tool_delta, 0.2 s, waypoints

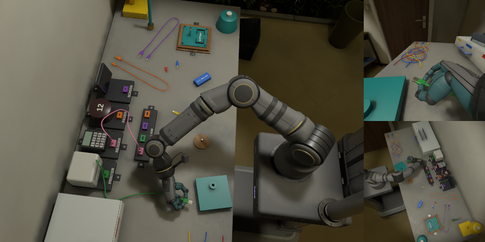R 53 1018 205, 65 72 -22, -31 0 -95, 4, tips 16 27 91, 15 50 92, 6 38 53. Base. Camera 1047, 4 90 44, 100 -4 0

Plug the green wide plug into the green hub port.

R541489437503482497496t500511494i502490494m500500498 B500500500
